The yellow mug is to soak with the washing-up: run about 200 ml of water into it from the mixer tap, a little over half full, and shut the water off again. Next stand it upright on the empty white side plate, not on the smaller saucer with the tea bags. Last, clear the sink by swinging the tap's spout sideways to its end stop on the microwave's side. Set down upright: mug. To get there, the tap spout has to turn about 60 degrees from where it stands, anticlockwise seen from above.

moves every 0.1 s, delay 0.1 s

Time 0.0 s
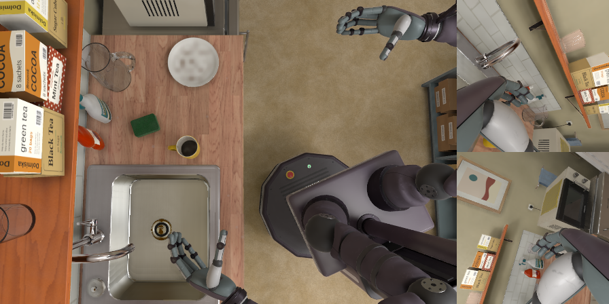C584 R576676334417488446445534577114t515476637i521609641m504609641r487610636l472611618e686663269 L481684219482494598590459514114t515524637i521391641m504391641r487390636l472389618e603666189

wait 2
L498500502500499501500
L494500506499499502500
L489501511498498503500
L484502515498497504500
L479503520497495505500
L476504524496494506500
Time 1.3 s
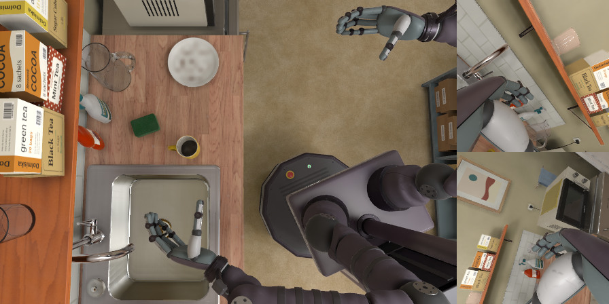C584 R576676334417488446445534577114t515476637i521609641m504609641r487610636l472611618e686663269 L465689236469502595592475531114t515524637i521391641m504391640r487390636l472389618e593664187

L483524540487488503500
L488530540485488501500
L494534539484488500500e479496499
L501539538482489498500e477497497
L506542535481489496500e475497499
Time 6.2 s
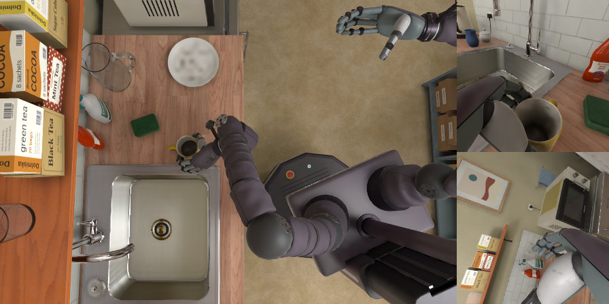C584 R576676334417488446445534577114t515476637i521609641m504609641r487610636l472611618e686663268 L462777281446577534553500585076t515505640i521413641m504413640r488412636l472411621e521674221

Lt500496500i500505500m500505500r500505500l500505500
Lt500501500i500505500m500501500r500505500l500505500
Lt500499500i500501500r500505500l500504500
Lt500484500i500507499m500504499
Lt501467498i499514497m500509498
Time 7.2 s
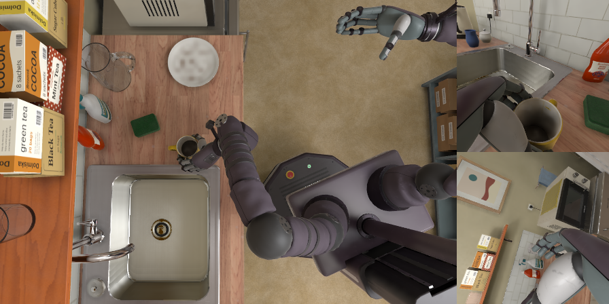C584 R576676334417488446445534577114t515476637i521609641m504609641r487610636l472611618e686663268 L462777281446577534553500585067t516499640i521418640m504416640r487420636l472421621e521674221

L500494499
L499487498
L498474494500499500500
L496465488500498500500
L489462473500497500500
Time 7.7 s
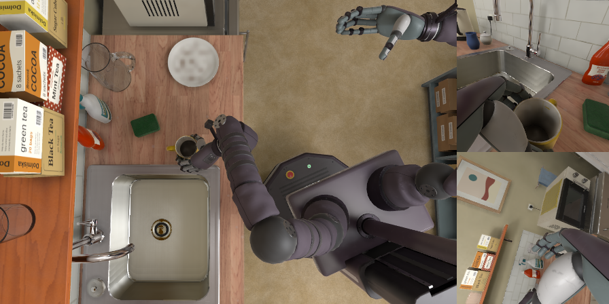C584 R576676334417488446445534577114t515476637i521609641m504609641r487610636l472611618e686663268 L461770279446577533552500585067t516499640i521418640m503416640r487420636l472422621e525671218

L483468459500496500500
L477480447500496500500
L475490442500496500500t500459493i499525495r501507499
L474497440500496500500
L474500439500497501500
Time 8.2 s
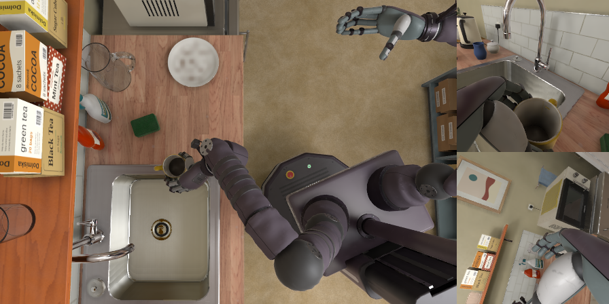C584 R576676334417488446445534577114t515476637i521609641m504609641r487610636l472611618e686663269 L452762258444577530547500588067t516499640i521418640m503416640r487420636l472422621e537665207

L474501439500497501500
L474502438500497500500
L474508440500496500500
L474514441500496500500
L476525446500496500500t499459493m501515497
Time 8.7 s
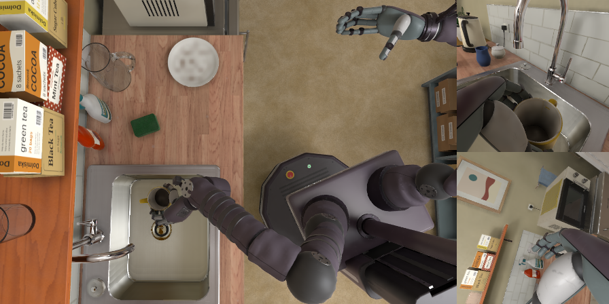C584 R576676334417488446445534577114t515476637i521609641m504609641r487610636l472611618e686663269 L441764234443577528543500590067t516499640i521418640m503416640r487420636l472422621e540664203

L478533450500496500500
L480542456500496501500
L482547460500496501500
L483551463499496500500
L484551466499496500500e457528503
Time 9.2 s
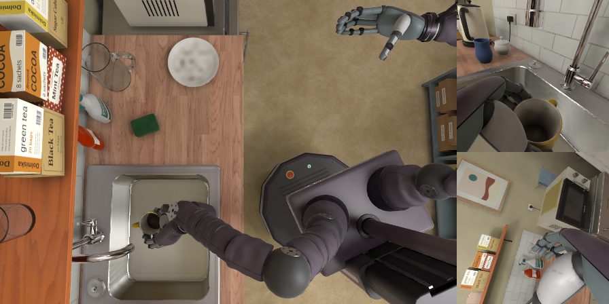C584 R576676334417488446445534577114t515476637i521609641m504609641r487610636l472611618e686663269 L431784212441577525538499593067t515499640i521418640m504416641r487420636l472422621e525671204

L486547469
L489540473500497501500
L492529480
L495519487
L498509493
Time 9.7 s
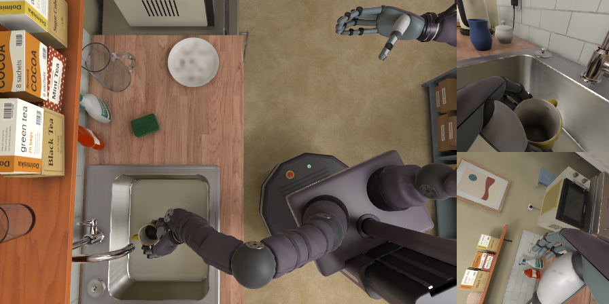C584 R576676334417488446445534577114t515476637i521609641m504609641r487610636l472611618e686663269 L425801201440577522535500594067t515499640i521418640m504416641r487420636l472422621e512682204

L500502497500499500500
hold
hold
hold
hold
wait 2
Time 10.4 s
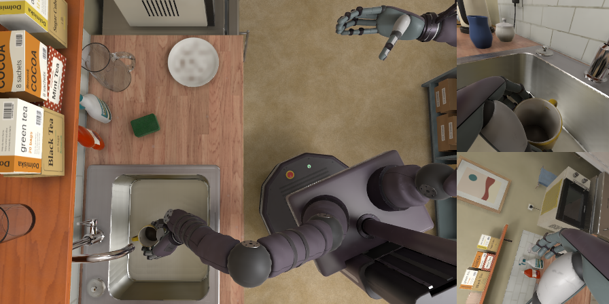C584 R576676334417488446445534577114t515476637i521609641m504609641r487610636l472611618e686663269 L425802200440577522534500594067t515499640i521418640m504416641r487420636l472422621e511682204

L502497501
hold
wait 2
L501503499t499459493
L501508499
L501515499
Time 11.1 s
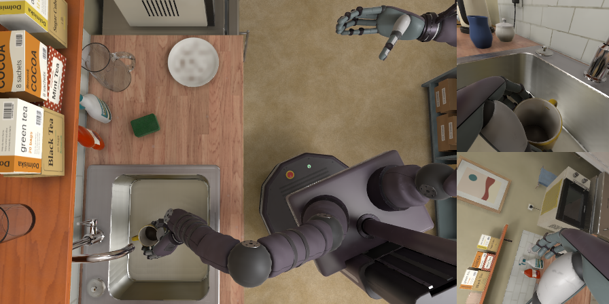C584 R576676334417488446445534577114t515476637i521609641m504609641r487610636l472611618e686663269 L425803201440577522534500594067t514499640i521418640m504416641r487420636l472422621e510683205

L501519500
L502523500
L502524500
L502525499
L502524499
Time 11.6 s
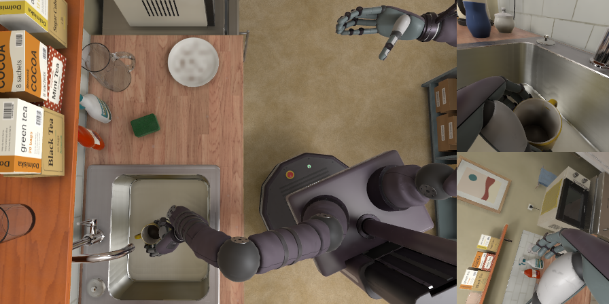C584 R576676334417488446445534577114t515476637i521609641m504609641r487610636l472611618e686663269 L425812201440577522534500594067t514499640i521418640m504416641r487420636l472422621e505688206

L502520499
L502514499
L502507500
L502504500
L502504500
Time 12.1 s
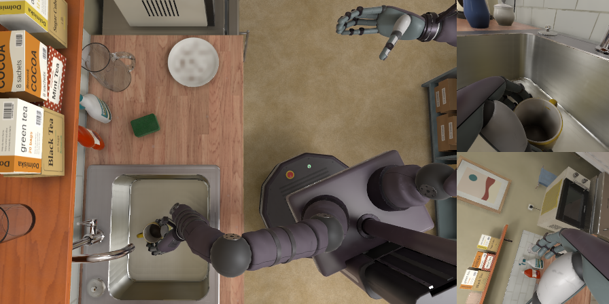C584 R576676334417488446445534577114t515476637i521609641m504609641r487610636l472611618e686663269 L425818200439577522534500594067t515499640i521418641m504416640r487420636l472422621e500694206

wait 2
L502504500t499479499i499513499m500508499r501503500
Lt499500500i500500501m500501500r500500501
Lt500502500i500498500m500498500r500498500l500498500
Lt499504500i500496500m500496500r500496500l500495500
Lt499510499i500490499m500489500r500490500l500484500
Lt499512499i500488500m500488500r500487500l500486500
Lt500506500i500493500m500495500
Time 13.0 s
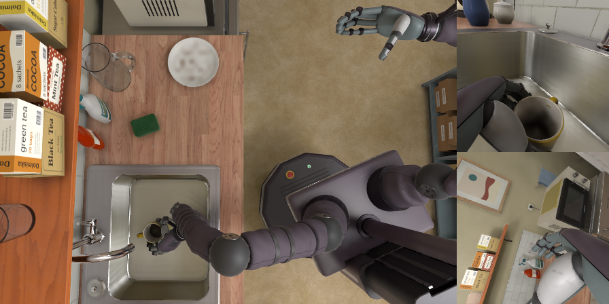C584 R576676334417488446445534577114t515476637i521609641m504609641r487610636l472611618e686663269 L425820201440577522534500594084t515508640i521410641m504408641r488413636l472411621e500695207

Lt500501500i500499500l500495500
L502496499t500502500i500497500m500498500r500494500l500492500
L504491499499501500500m500496500
L507481497498502500500
L511469496496502500500
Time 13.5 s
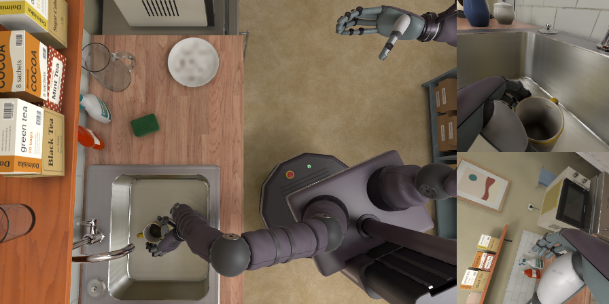C584 R576676334417488446445534577114t515476637i521609641m504609641r487610636l472611618e686663269 L426819200440577522534500594096t515514640i521403641m504403641r487401636l472399621e501694206

L511457498494503500500
L510448503491505499500
L504449509488508498500t500487500i500511500m500512500r500511500l500512500
L496455514484510498500
L489464519482511497500t500489500i500511500m500512500r500511500l500511500
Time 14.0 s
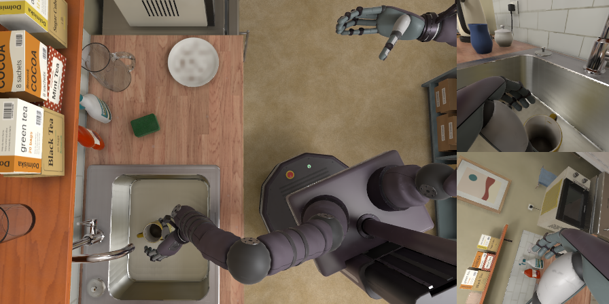C584 R576676334417488446445534577114t515476637i521609641m504609641r487610636l472611618e686663269 L429799201443580516541511590085t515508640i521408641m504408641r487406636l472405621e514679206

L483468524481512497500t500488500i500511500m500512500r500512500l500511500e508493503
L481470526481512497500t500488500i500512500m500512500r500512500l500512500
L480471527480512498500t500489500i500512500m500512500r500512500l500511500
L479471528480512498500t500493500i500512500m500511500r500512500l500511500
L479471529480512498500t500496500i500506500m500505500r500506500l500505500
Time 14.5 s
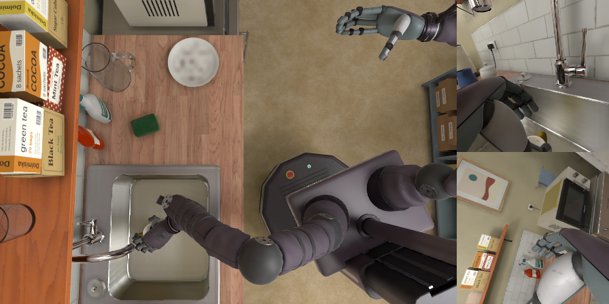C584 R576676334417488446445534577114t515476637i521609641m504609641r487610636l472611618e686663269 L422786211448585501557534575049t515490640i521426641m504426641r487425636l472423621e517677209

L480471528480512498500t500496500i500505500m500504500r500505500l500505500
L480471528480512498500t500505500
L480472528481512497500t500496499i499507498m500505499
L480472528481512497500t500499500i500501500m500501500
L480472525481512498500t500496500i500499500
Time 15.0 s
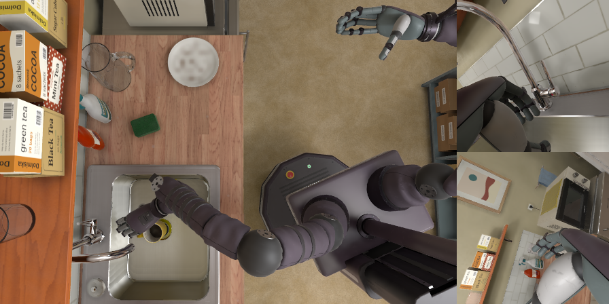C584 R576676334417488446445534577114t515476637i521609641m504609641r487610636l472611618e686663269 L412774223451586484571550550037t515487639i521435640m504434640r487431636l472429621e516677213

L479472522480512498500t500494500i500501500m500501500
L479474516480512498500t500498500i500499500m500499500
L478475510480512498500i500499500
L478477502481512498500
L477478496481512498500
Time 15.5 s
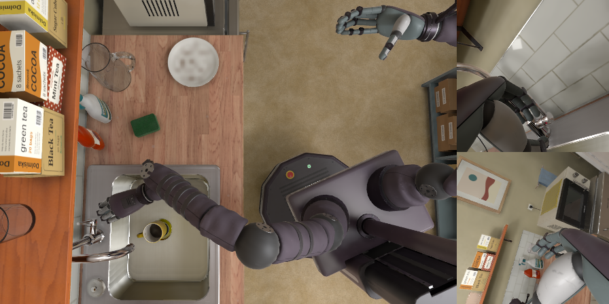C584 R576676334417488446445534577114t515476637i521609641m504609641r487610636l472611618e686663268 L402763230450580468579557520035t515483640i521433640m504433641r487432636l472429621e515679216

L476479489481512498500
L475480483480512498500
L476482479481512498500
L479485478483510498500
L483488481487508498500
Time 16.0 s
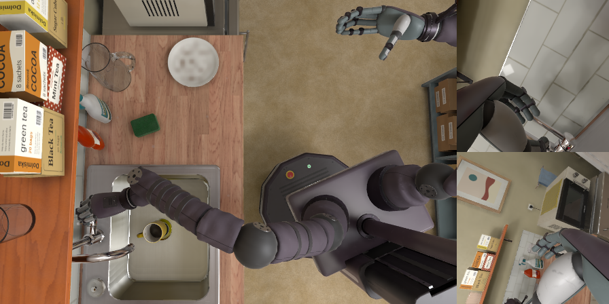C584 R576676334417488446445534577114t515476637i521609641m504609641r487610636l472611618e686663268 L391754223446571455583555489036t515483640i521433640m504432641r487432636l472429621e514679215

L489491486491506499500
L494494491495504500500
L498496496
hold
hold
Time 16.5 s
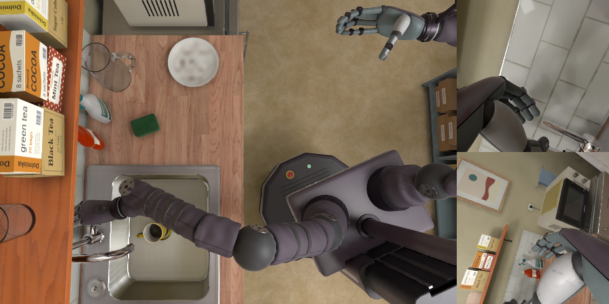C584 R576676334417488446445534577114t515476637i521609641m504609641r487610636l472611618e686663269 L386751218444567451582552477036t515483640i521433640m504432641r487432636l472429621e513680214

L501499499500500500500
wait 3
L498499496
L494500493
L489502487
L486505485
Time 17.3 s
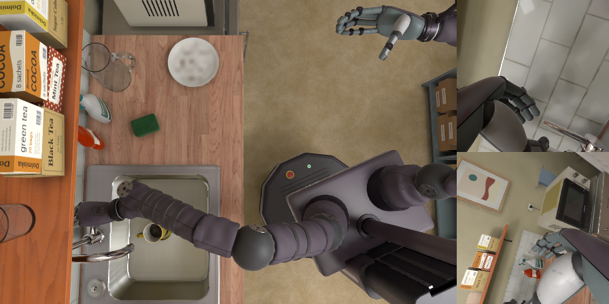C584 R576676334417488446445534577114t515476637i521609641m504609641r487610636l472611618e686663269 L384752216444567451582552477036t515483640i521433640m504432641r487432636l472429621e512681214

L488511486e489511497
L493517491
L498521496
L501520499
L506514499500500502500
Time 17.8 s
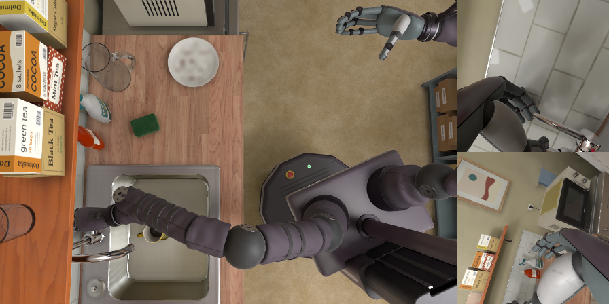C584 R576676334417488446445534577114t515476637i521609641m504609641r487610636l472611618e686663269 L381760213444567451582552477036t515483640i521433640m504432641r487432636l472429621e508685214

L510507499500500504500
L515503499500500508500
L518503499500500511500
L521505500500500516500
L523506501500500519500
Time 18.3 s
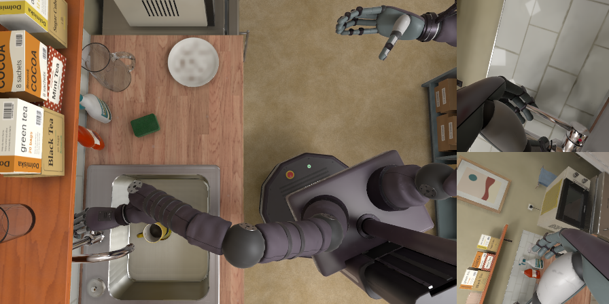C584 R576676334417488446445534577114t515476637i521609641m504609641r487610636l472611618e686663268 L385762212438561451577559477040t515483640i522425642m504432641r487432636l472429621e508685214

L524506502500500520500i499512498
L522506502500501518500i498515497
L518505502500501514500i498517496
L514503501500501509500i498519496
L510501501i498520495
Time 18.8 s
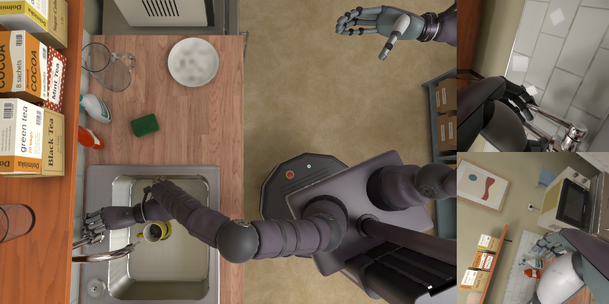C584 R576676334417488446445534577114t515476637i521609641m504609641r487610636l472611618e686663268 L391764212425544451560577477040t515483640i522424642m504432641r487432636l472429621e505689216

Li498521495
Li498521494
Li498521494
L506501501i499520493
Li499520493
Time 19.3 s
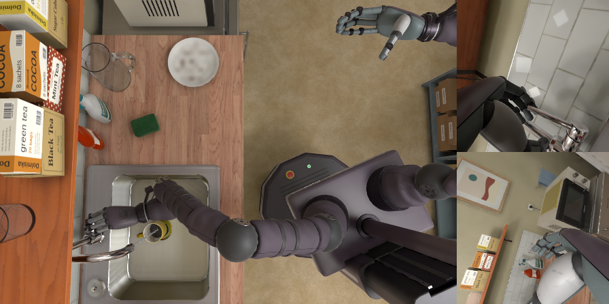C584 R576676334417488446445534577114t515476637i521609641m504609641r487610636l472611618e686663268 L391764213424543451559578477037t515483640i521430641m504432641r487432636l472429621e505689216

L505500501i499520493
L502497501
L499493501i499519493
L500486500500500499500i499518493
L504480500500500498500
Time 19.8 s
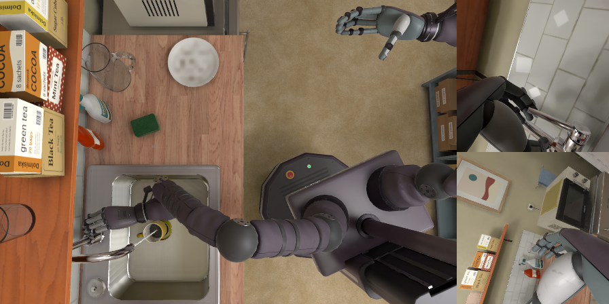C584 R576676334417488446445534577114t515476637i521609641m504609641r487610636l472611618e686663268 L390763213424543451559578477034t515483640i521437639m504432641r487432636l472429621e505689216

L510475501500501497500i499511496
L516477502500501497500i500505498
L521487502500501497500i500501499
L524499501500500497500i501496501
L523509499500500497500i501488505
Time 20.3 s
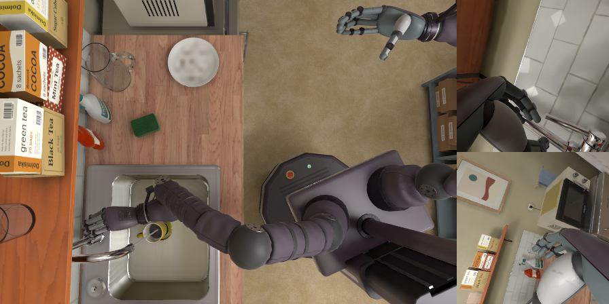C584 R576676334417488446445534577114t515476637i521609641m504609641r487610636l472611618e686663269 L396756213426546451562575476029t515483640i520446636m504432641r487432636l472429621e512681214

L520514499500500497500i501488505
L510518499i501491503
L500521499i500496501
L494521499i500498500
L493517499
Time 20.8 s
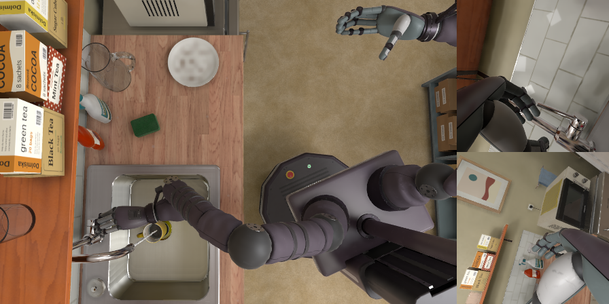C584 R576676334417488446445534577114t515476637i521609641m504609641r487610636l472611618e686663269 L400764213427548451564573476036t515483640i521433641m504432641r487432636l472429621e510683215

hold
L499503499
hold
hold
hold
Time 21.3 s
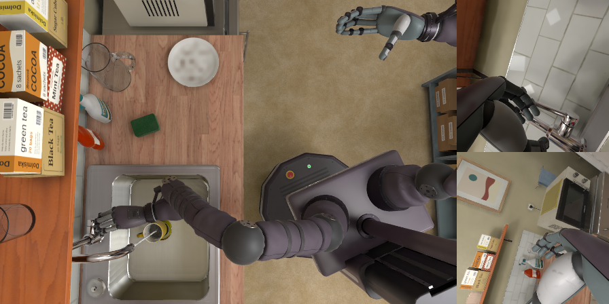C584 R576676334417488446445534577114t515476637i521609641m504609641r487610636l472611618e686663268 L398767213427548451564573476036t515483640i521433640m504432641r487432636l472429621e508685216

hold
hold
hold
hold
hold
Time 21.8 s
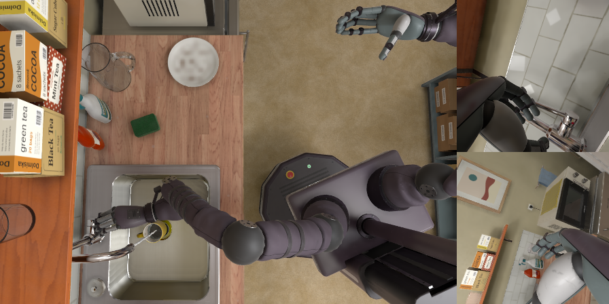C584 R576676334417488446445534577114t515476637i521609641m504609641r487610636l472611618e686663269 L398767213427548451564573476036t515483640i521433640m504432641r487432636l472429621e508685216

hold
hold
hold
hold
hold
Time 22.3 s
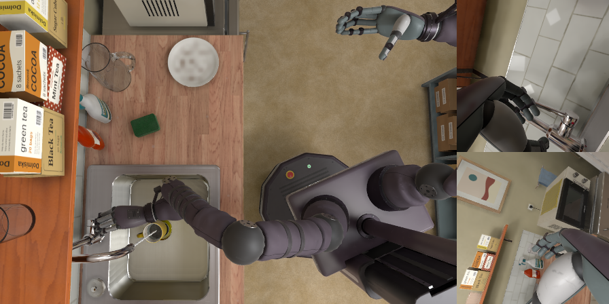C584 R576676334417488446445534577114t515476637i521609641m504609641r487610636l472611618e686663269 L398767213427548451564573476036t515483640i521433640m504432641r487432636l472429621e508685216

hold
hold
hold
L499497499500500499500
L495495499500500497500
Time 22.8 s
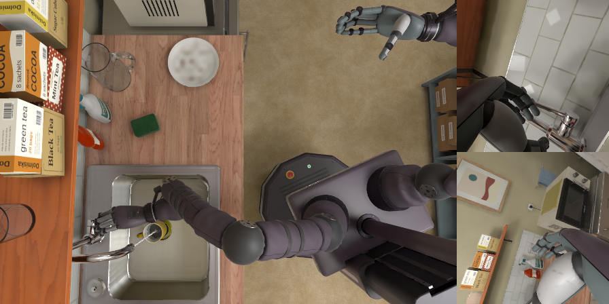C584 R576676334417488446445534577114t515476637i521609641m504609641r487610636l472611618e686663269 L398767213427549451564573476036t515483640i521433640m504432641r487432636l472429621e508685216

L489491499500500494500
L484488499500500491500
L481486500500500488500
L477486499500499486500
L476488499500499486500i500491502m501495501
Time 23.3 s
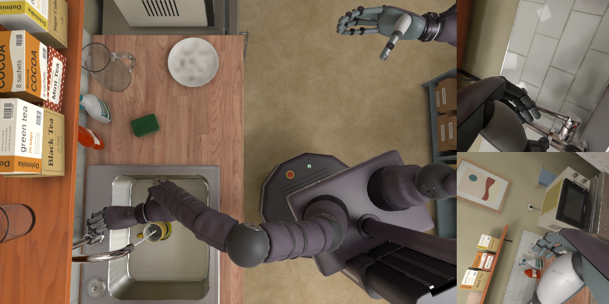C584 R576676334417488446445534577114t515476637i521609641m504609641r487610636l472611618e686663269 L393764213435558451574563476031t515483640i521440639m504436640r487432636l472429621e510683214

L477490499500500487500i500490502
L481493499500500490500i500488503m501495501e498502496
L486495499500500492500i500487503m501495501
Li500485503m501495501
Li501484503
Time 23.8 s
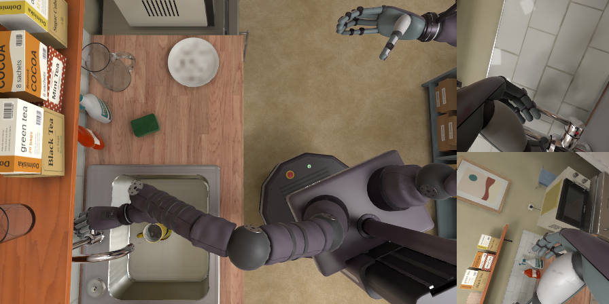C584 R576676334417488446445534577114t515476637i521609641m504609641r487610636l472611618e686663269 L388762213443566451581553476032t515483640i521440639m504434640r487432636l472429621e510683213

L494498498i501482503m501495501
Li501481503m501494502
Li500480503
L495499499t500505500i500473503m501490501r500495500l500495500
L497498500502498500500t500517500i500459500m502481500r500484500l500485500
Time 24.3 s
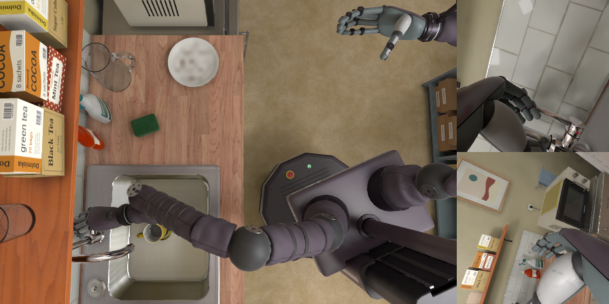C584 R576676334417488446445534577114t515476637i521609641m504609641r487610636l472611618e686663269 L388762213443566451582552476034t515484640i521439639m504431641r487431636l472428621e510683213

L500498502504497500500t500525500i499447498m503469499r500473500l500474500
L506497506508495500500t500527500i499436492m503461496r500476500l500475500
L511495511511493501500t500519499i498437491m503466495r500482499
L517493516515490502500i499440490m502477494
L521494518518488503500m500494499l500497500
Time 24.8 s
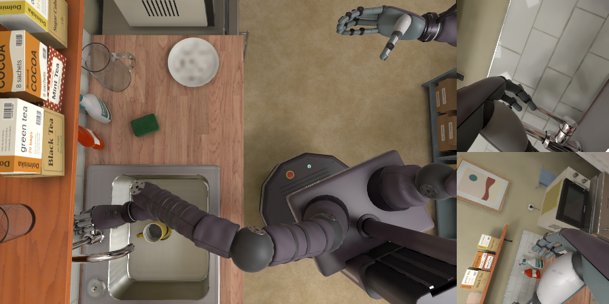C584 R576676334417488446445534577114t515476637i521609641m504609641r487610636l472611618e686663269 L393762218445571456582556488112t515517639i519397639m507383636r487399636l472398621e513680213

L524497514520487502500t500501500i502477494m498511503l500497499
L530502514520487502500i501520507m498513504
L530503509520487502500i501527509m498514503
L529507504520488502500i501522506m499508501
L527512496520488502500m500505501
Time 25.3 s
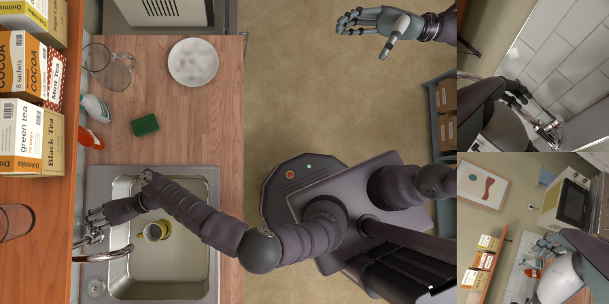C584 R576676334417488446445534577114t515476637i521609641m504609641r487610636l472611618e686663269 L404763223449581469579558521107t515518639i521395640m504397640r487398636l472395620e517677212

R501499499 L525515490520488502500
L523519485520488502500
L522521481520488503500
L521523478519488503500
L521524477519488502500
